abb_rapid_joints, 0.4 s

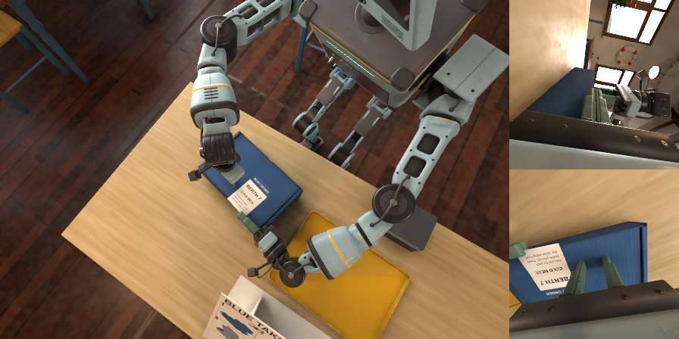R joints 125 8 -95 62 96 -88 54, 613 -39 92, 0 0 -100, -1 -100 0, 31. L joints 106 20 -100 37 8 74 157, 668 77 85, -1 -100 -4, -4 -4 100, 0. Torso joints 352. Base. Camera 734 229 946, -21 -25 -94, -72 69 -2
T_ROB_R: MoveAbsJ [125.4,8.1,-94.9,62.1,95.9,-88.2,54.4], vmax, fine, tool0;
T_ROB_R: g_MoveTo 31.5;
T_ROB_L: MoveAbsJ [106.3,20.4,-100.2,36.6,7.6,73.9,157.3], vmax, fine, tool0;
T_ROB_L: g_MoveTo 0.0;
Set_torso [351.8];
Set_base [0.0,0.0,0.0];

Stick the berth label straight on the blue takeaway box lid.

T_ROB_R: MoveAbsJ [125.3,8.0,-94.9,62.0,95.8,-88.0,54.3], vmax, fine, tool0;
T_ROB_R: g_MoveTo 31.6;
T_ROB_L: MoveAbsJ [107.9,23.4,-98.9,42.6,6.9,70.9,153.0], vmax, fine, tool0;
